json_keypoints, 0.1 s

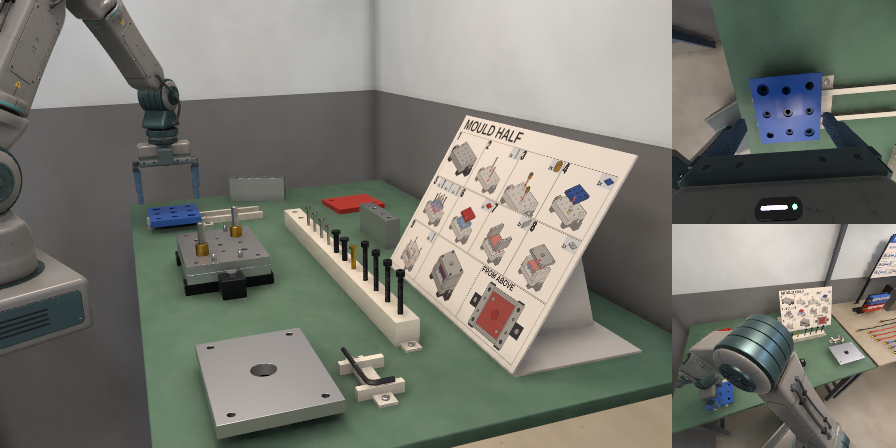R 490 185 919, 0 0 -100, 91 -42 0, 110. Base. Camera -189 -1102 1263, 65 70 -29, 73 -68 -3
{"arm": {"points": [489.5, 184.5, 1038.9, 430.7, 212.1, 918.9, 548.8, 157.6, 919.0]}, "base": [0.0, 0.0, 0.000]}

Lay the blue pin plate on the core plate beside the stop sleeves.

{"arm": {"points": [489.1, 185.1, 1034.3, 431.3, 212.1, 913.6, 549.4, 157.6, 915.0]}}
